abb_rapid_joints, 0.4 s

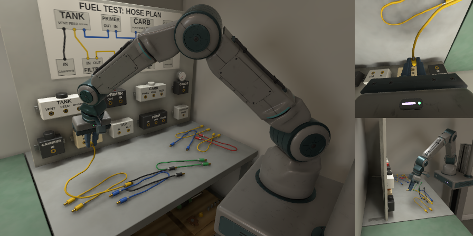R joints -45 44 -23 85 4 37 38, 648 278 136, 35 -6 -93, 19 98 1, 12. Torso joints 599. Camera 2 610 509, 57 -73 -37, -78 -63 4
MoveAbsJ [-44.5,44.4,-23.0,84.8,4.5,36.6,37.6], vmax, fine, tool0;
g_MoveTo 12.4;
Set_torso [599.2];

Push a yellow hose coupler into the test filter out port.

MoveAbsJ [-33.8,46.2,-19.4,85.9,5.6,31.5,28.8], vmax, fine, tool0;
g_MoveTo 0.0;
